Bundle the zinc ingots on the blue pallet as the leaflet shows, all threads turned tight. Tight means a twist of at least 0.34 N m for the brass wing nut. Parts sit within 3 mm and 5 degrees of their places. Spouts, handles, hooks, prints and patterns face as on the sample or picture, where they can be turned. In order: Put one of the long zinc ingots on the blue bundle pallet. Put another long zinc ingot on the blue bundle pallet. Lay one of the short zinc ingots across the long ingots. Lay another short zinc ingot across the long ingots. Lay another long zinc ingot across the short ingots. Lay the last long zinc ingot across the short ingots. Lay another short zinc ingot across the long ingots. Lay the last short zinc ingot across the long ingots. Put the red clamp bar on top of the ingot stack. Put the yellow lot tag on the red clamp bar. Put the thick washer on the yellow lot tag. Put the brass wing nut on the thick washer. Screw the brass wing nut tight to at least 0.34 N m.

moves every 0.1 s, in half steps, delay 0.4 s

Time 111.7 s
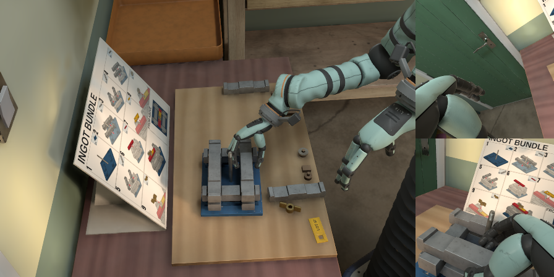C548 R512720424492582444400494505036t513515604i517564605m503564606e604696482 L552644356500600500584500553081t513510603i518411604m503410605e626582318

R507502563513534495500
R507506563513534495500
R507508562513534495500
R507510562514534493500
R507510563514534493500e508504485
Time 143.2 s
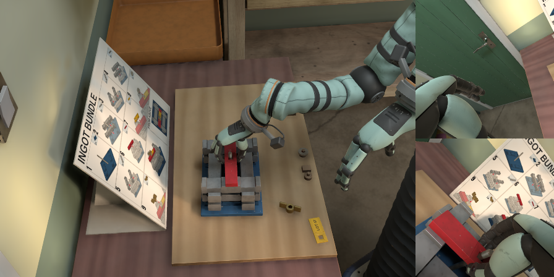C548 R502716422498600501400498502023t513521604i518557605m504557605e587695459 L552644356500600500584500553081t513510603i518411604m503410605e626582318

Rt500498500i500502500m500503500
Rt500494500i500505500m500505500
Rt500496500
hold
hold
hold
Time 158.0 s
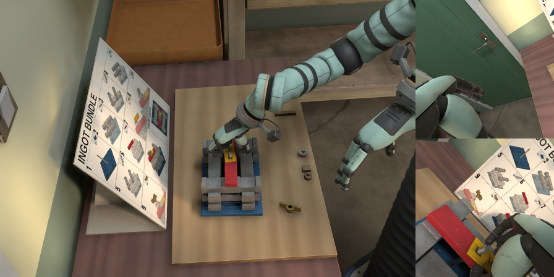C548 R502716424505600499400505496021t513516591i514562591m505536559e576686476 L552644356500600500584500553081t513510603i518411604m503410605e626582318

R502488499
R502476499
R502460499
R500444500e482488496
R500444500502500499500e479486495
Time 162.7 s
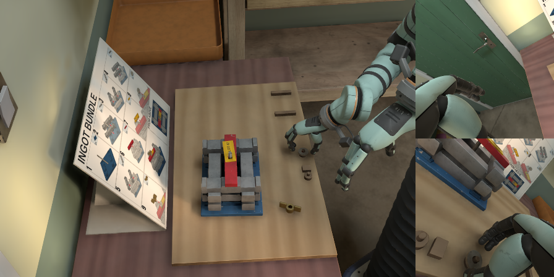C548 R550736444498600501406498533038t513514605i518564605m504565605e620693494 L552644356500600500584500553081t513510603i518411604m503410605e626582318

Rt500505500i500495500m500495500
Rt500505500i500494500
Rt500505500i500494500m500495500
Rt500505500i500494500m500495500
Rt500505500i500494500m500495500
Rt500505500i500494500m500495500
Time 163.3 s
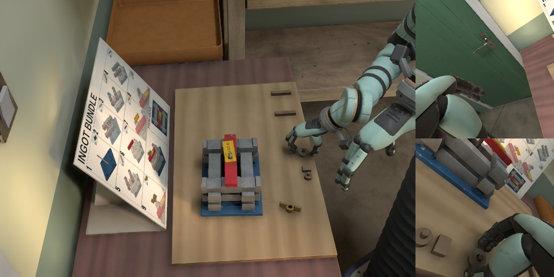C548 R550736444498600501406498533029t513518605i518559606m504560605e620693494 L552644356500600500584500553081t513510603i518411604m503410605e626582318

Rt499500500i500499500m500495500
Rt500503499i500497499m500499500
Rt500508498i500495498m500499499
Rt501513497i500493498m500499499
Rt501513497m500497499
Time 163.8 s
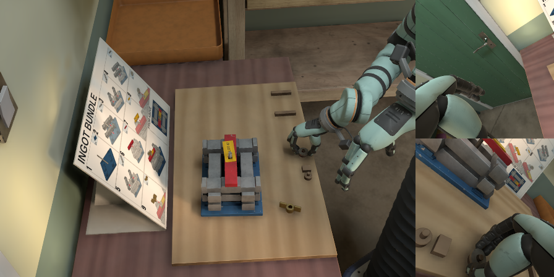C548 R550736444498600501406498533021t513521605i518554606m504555606e620693494 L552644356500600500584500553081t513510603i518411604m503410605e626582318

Ri499493498m500496499
Ri499492498
R503496501m500495498
R503490501
R502482499
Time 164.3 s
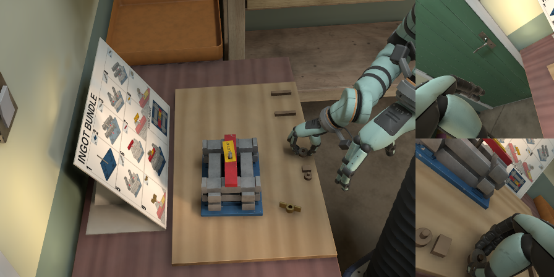C548 R550736444498600501406498533019t513523605i518553605m503555606e620693494 L552644356500600500584500553081t513510603i518411604m503410605e626582318

R502478499
R502474499
R494462496500498500500e489502492
R481450489500496500500e475504486
R458444479500492500500e453510474
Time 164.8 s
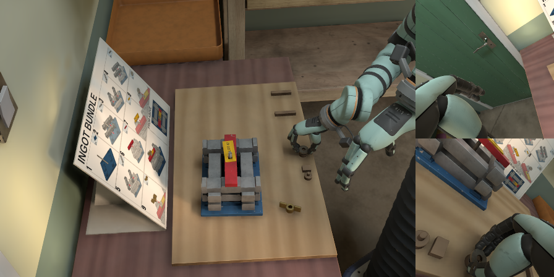C548 R550733444498600501406498533019t513523605i518553606m503555605e620694494 L552644356500600500584500553081t513510603i518411604m503410605e626582318

R434444471500488500500e433510464
R424446465500486500500e420504462
R421448464501484502500
R422450465501484502500
R422450465500484500500
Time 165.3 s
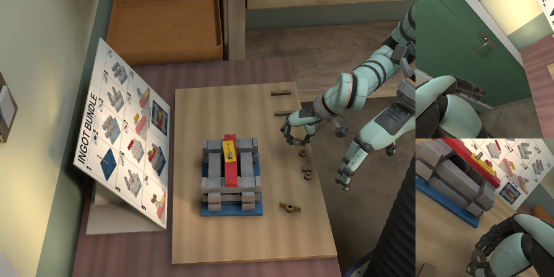C548 R538720438499600500403499526019t513522605i518553606m503555605e610696488 L552644356500600500584500553081t513510603i518411604m503410605e626583318

R424448465498484501500e417476468
R424450465499486503500e419470473
R424458465501486502500e424466473
R429470466501486502500
R453496479498490501500
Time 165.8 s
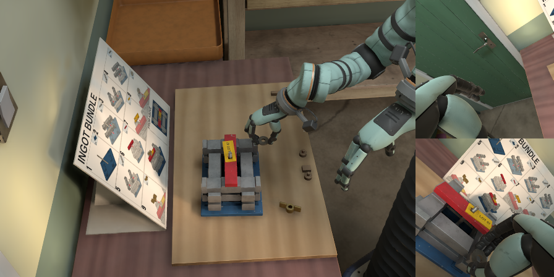C548 R518708429499600500401499512019t513522605i518553606m503555605e588692478 L552644356500600500584500553081t513510603i518411604m503410605e626582318

R479520490
R496516497499498503500
hold
R504498500
hold
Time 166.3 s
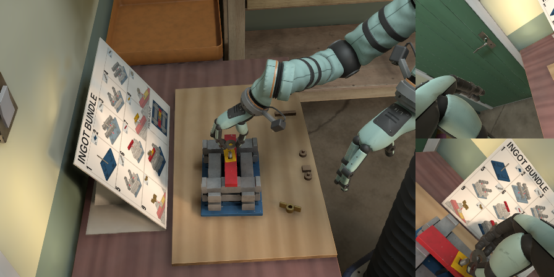C548 R501705422499600500400499503019t513522605i518553606m503555605e574685473 L552644356500600500584500553081t513510603i518411604m503410605e626582318

hold
hold
R504504498
R505512497
R505510497
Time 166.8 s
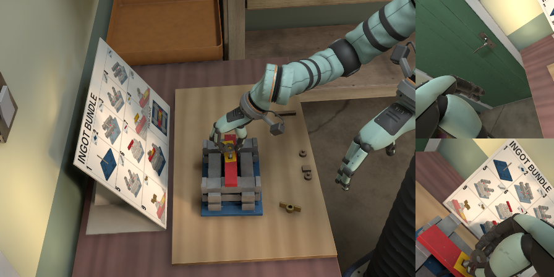C548 R502706422498600500400498502019t513522605i518553606m503555605e574686474 L552644356500600500584500554081t513510603i518411604m503410605e626582318

R504506498
R504506498
R502506499
R503506501
R503506501
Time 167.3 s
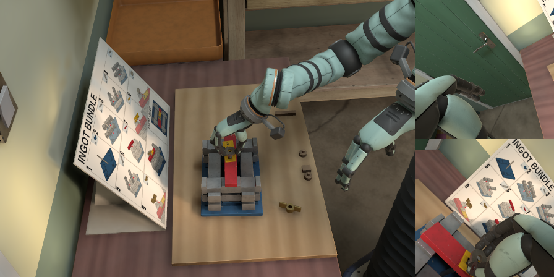C548 R502709422498600500400498502019t513522605i518553606m503555605e575686474 L552644356500600500584500553081t513510603i518411604m503410605e626582318

R504508498
R504506498
R503502501
hold
hold
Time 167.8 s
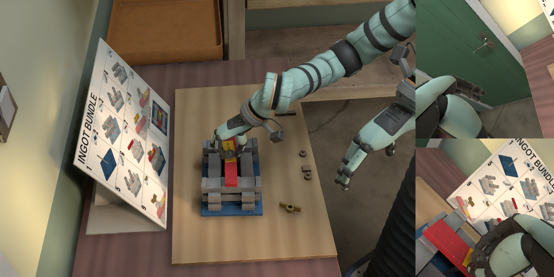C548 R502712422498600500400498502019t513522605i518553606m503555605e576686474 L552644356500600500584500553081t513510603i518411604m503410605e626582318

hold
Rt500506499i500496499m500498500
Rt499500500i500499500m500499500
Rt500499500i500501500m500501500
Rt500499500i500502500m500502500
Rt500499500i500503500m500503500
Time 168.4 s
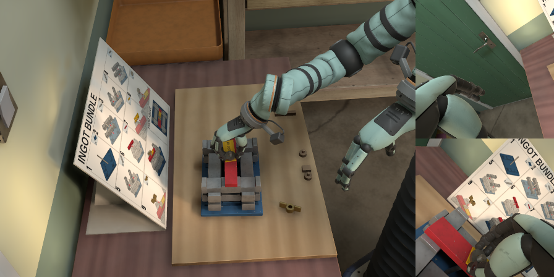C548 R502712422498600500400498502019t513522605i518553606m503555605e576687474 L552644356500600500584500553081t513510603i518411604m503410605e626582318

Rt500498500i500503500m500503500
Rt500492500i500510500m500508500
Rt500488499i500514499m500513500
Ri500513499
hold
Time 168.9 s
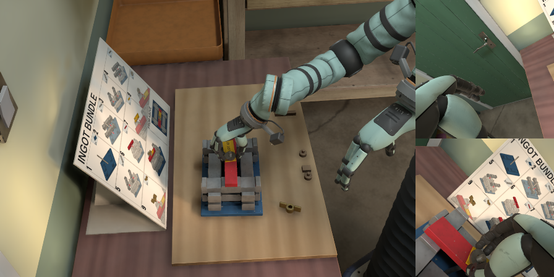C548 R502712422498600500400498502024t513520605i518556606m503557605e576687474 L552644356500600500584500553081t513510603i518411604m503410605e626582318

Rt500497500
hold
hold
hold
hold
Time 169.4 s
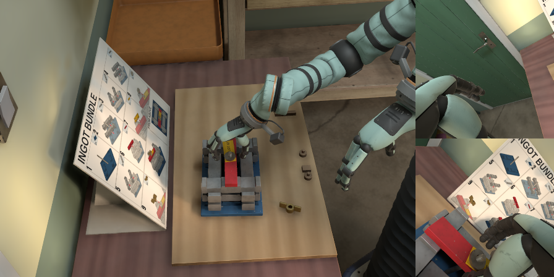C548 R502712422498600500400498502050t512507604i518571605m503570605e576687474 L552644356500600500584500553081t513510603i518411604m503410605e626582318

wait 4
R504494498
R503496505
R505500518499500498500
R507502528
R506502530
R507502528502500499500
R510500524
R512498519
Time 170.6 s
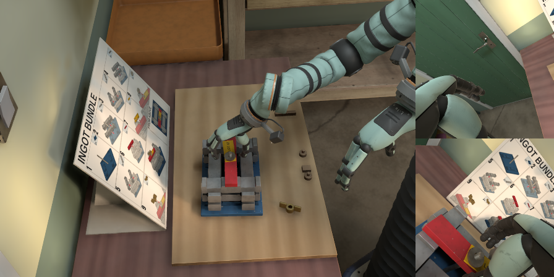C548 R502713425499600500400499502050t512507604i518571605m503570605e577687477 L552644356500600500584500553081t513510603i518411604m503410605e626582318

R512496510499500498500
R512496505
R508496503
R503494501
R498486501
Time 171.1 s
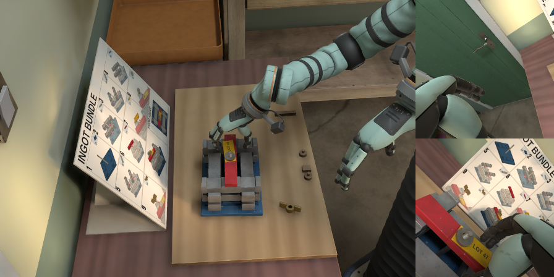C548 R504714431500600500400500502050t512507604i518571605m503570605e580687482 L552644356500600500584500553081t513510603i518411604m503410605e626582318

R496474500
R497462499e486490498
R502458499e486490498
R504462498
R503472501
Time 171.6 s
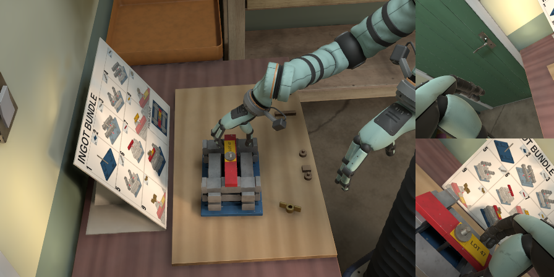C548 R504712432500600500400500502050t512507604i518571605m503570605e579686482 L552644356500600500584500553081t513510603i518411604m503410605e626582318

R503484501
hold
hold
R510500493500494500500t500504500i500496500m500497500
R518500487501486502500t500506500i500494500m500495500
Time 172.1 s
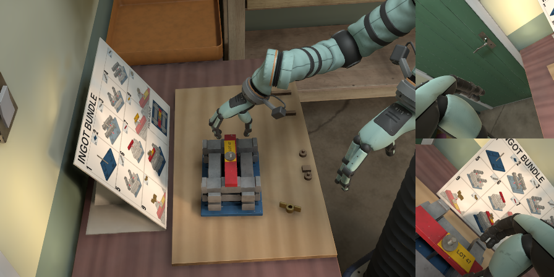C548 R504703432500600500400500502050t512507604i518571605m503570605e577685481 L552644356500600500584500553081t513510603i518411604m503410605e626582318

R523502479501476502500
R529502474500470500500t500505500i500495500m500495500
R534504469500466500500t500504500i500495500m500495500
R537506468500464500500t500504500
R536506469499464498500t500502500i500499500m500499500
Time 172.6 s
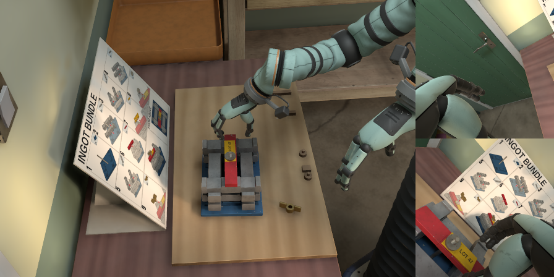C548 R507704429500600500400500491042t513512604i518566605m503566605e578685483 L552644356500600500584500553081t513510603i518411604m503410605e626582318

R536504469499464498500t500506499i500497499m500498499
R536504469500464500500t500501500i499500500m500499500
R536504469500462500500t500504500i500497500m500498500
R536506469499462498500t500499501i500501501m500500501
R536506469497464499500t500499500
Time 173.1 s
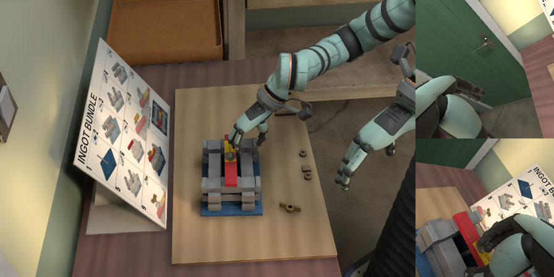C548 R515706422500600501408500462033t513516604i518562605m503562605e580684487 L552644356500600500584500553081t513510603i518411604m503410605e626582318

R536506469498464501500
R534506469500464500500
R536508469500464500500
R535514467500464500500
R535526467499464498500
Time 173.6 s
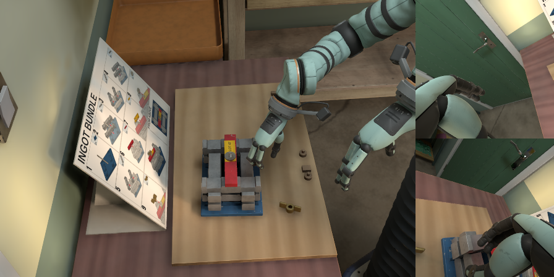C548 R525709412500600500429500429031t513518604i518561605m503561606e579683489 L552644356500600500584500553081t513510603i518411604m503410605e626582318

R534538469499466498500
R527556478500472500500
R520570486500482500500
R512562492500492500500
R505544497e519518488
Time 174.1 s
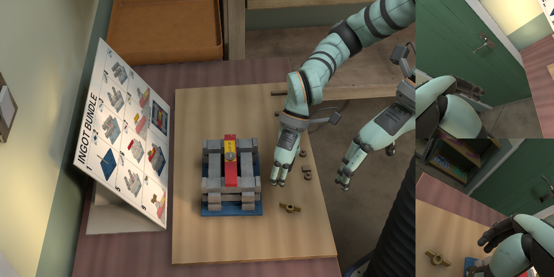C548 R534716403500600500457500410031t513517604i518561605m503561606e579683487 L552644356500600500584500553081t513510603i518411604m503410605e626582318

R503522501
hold
hold
hold
R502510499
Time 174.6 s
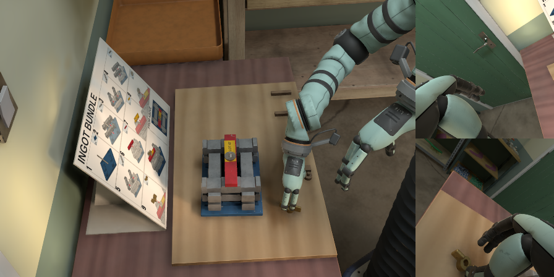C548 R537731401500600501465501406031t513517604i518561605m503561606e583687485 L552644356500600500584500553081t513510603i518411604m503410605e626582318

R501524497
R503528496
R504524498
R502514499
hold
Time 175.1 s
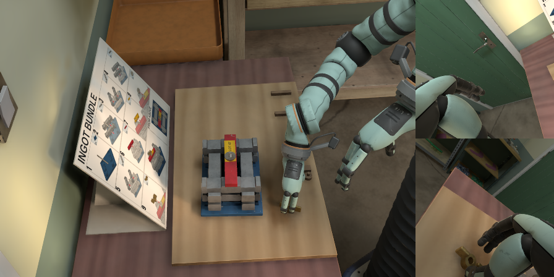C548 R537734401500600501465500406031t513517604i518561605m503561606e583688484 L552644356500600500584500553081t513510603i518411604m503410605e626582318

hold
Rt500502500i500497500m500496500
Rt500505500i500495500m500494500
Ri500495500
Rt500504500i500495500m500494499
Rt500504500i500495500m500494499
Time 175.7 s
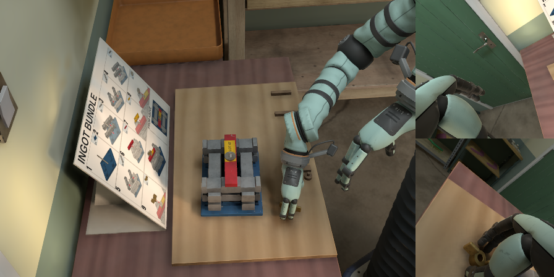C548 R536738401500600501465500406031t513517604i518561605m503561606e584689483 L552644356500600500584500553081t513510603i518411604m503410605e626582318

Rt500504500i500494500m500494500
Rt500504500i500494500m500495500
Rt500504500i500494500m500495500
Rt500501500i500497500m500499500
Rt500506499i500497499m501498499
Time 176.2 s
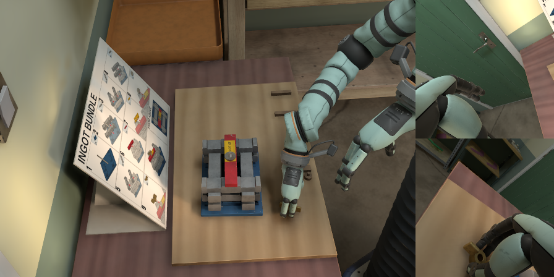C548 R536738401500600501465500406016t513524604i518553606m503551605e584689483 L552644356500600500584500553081t513510603i518411604m503410605e626582318

Rt501512496i499495497m501497498
Rt501515495i499492496m501496497
Rm500495498
Rt501514496i500491497m500494498
R504494498t501511497i500493498
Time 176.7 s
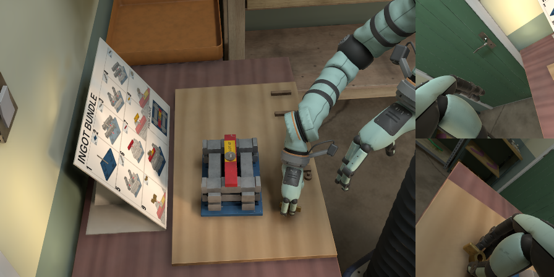C548 R536738401500600501465500406012t513524605i518549606m504550606e584689483 L552644356500600500584500553081t513510603i518411604m503410605e626582318

R504480498t501509498i500494499
R503462501m500495498
R503438501i499494498
R500416500t501511497
R493402504500498500500t501513496i499493497
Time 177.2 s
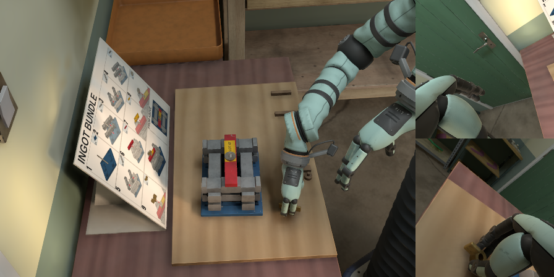C548 R537737401500600501465500406011t513525604i518549605m503550606e584689483 L552644356500600500584500553081t513510603i518411604m503410605e626582318

R483398511500494500500t501514496m501495498e458462514
R460414527499486498500t501515496i499492497m501494498e454454516
R436436541499480498500e453448517
R421456551500476500500e456452511
R413472555500476500500i500492497m500494497e460460500
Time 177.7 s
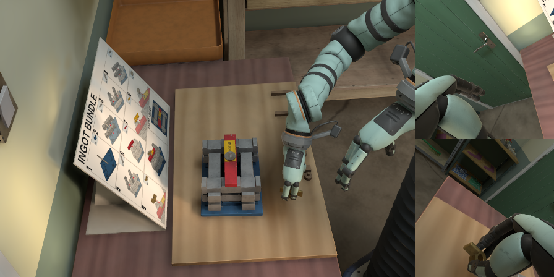C548 R535717402500600500466500406011t513525604i518549605m503549605e576681487 L552644356500600500584500553081t513510603i518411604m503410605e626582318

R413480555500476500500e463466489
R419484552501476502500
R440496537501482502500
R464506523501490502500
R488506511501496502500
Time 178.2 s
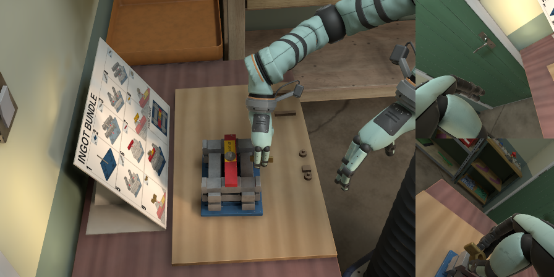C548 R515704415500600500486500401011t513525605i518549605m504549606e564669489 L552644356500600500584500553081t513510603i518411604m503410605e626582318

R499500503
hold
hold
R504504500
R504510500
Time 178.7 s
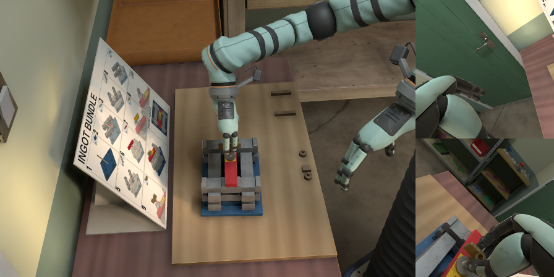C548 R502705422500600500498500400011t513525605i518549605m503549606e561666486 L552644356500600500584500553081t513510603i518411604m503410605e626582318

R504510500
R504506500
R504504500
R504504498
R504506498
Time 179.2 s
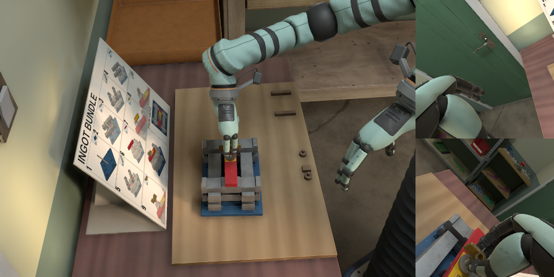C548 R503707422500600500498500400011t513525605i518549605m503549606e561667485 L552644356500600500584500553081t513510603i518411604m503410605e626582318

R502506499
hold
R504500498i499493498
Rt501515495
hold
